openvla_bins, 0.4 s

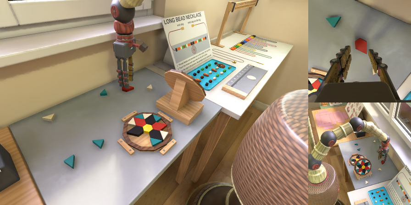R -120 -103 708, -5 77 64, 36 -59 73, 49. Camera 1202, 5 -77 -64

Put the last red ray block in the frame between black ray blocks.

124 135 131 127 128 130 94
